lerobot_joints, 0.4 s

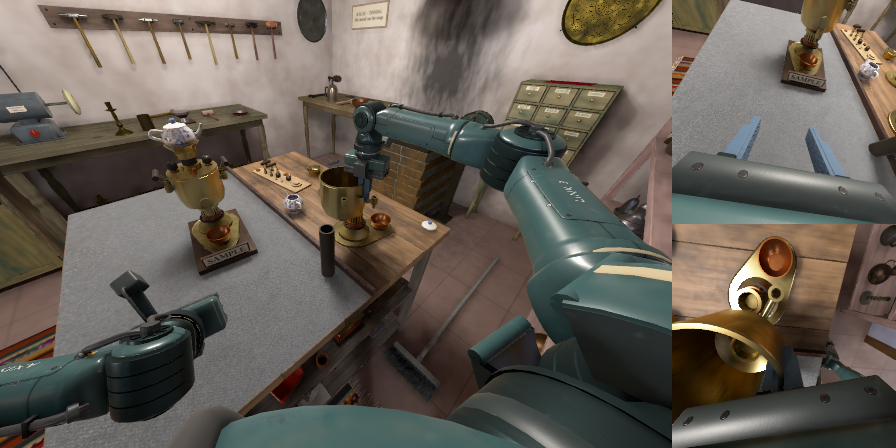R joints 98 47 -96 66 95 -93 -104, 563 -360 216, -1 -1 -100, -83 -55 1, 3. L joints 78 31 -97 136 23 -105 -76, 423 91 181, 79 6 -61, 8 -100 0, 63. Torso joints 399. Base. Head -27 38. Camera 107 -39 549, 70 -35 -62, -45 -89 0
{"right_j1.pos": 97.8, "right_j2.pos": 46.6, "right_j3.pos": -95.9, "right_j4.pos": 66.5, "right_j5.pos": 94.8, "right_j6.pos": -92.6, "right_j7.pos": -103.8, "right_grip.pos": 3, "left_j1.pos": 77.6, "left_j2.pos": 31.2, "left_j3.pos": -96.8, "left_j4.pos": 135.6, "left_j5.pos": 23.0, "left_j6.pos": -104.5, "left_j7.pos": -75.9, "left_grip.pos": 57, "t1.pos": 399.1, "forward.pos": 0.0, "left.pos": 0.0, "turn_left.pos": 0.0, "pan.pos": -26.8, "tilt.pos": 38.1}

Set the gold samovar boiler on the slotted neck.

{"right_j1.pos": 97.7, "right_j2.pos": 47.6, "right_j3.pos": -95.2, "right_j4.pos": 66.2, "right_j5.pos": 94.6, "right_j6.pos": -91.6, "right_j7.pos": -105.0, "right_grip.pos": 0, "left_j1.pos": 77.6, "left_j2.pos": 31.2, "left_j3.pos": -96.8, "left_j4.pos": 135.7, "left_j5.pos": 22.9, "left_j6.pos": -104.6, "left_j7.pos": -75.8, "left_grip.pos": 57, "t1.pos": 399.3, "forward.pos": -0.1, "left.pos": 0.1, "turn_left.pos": 0.0, "pan.pos": -26.7, "tilt.pos": 38.1}
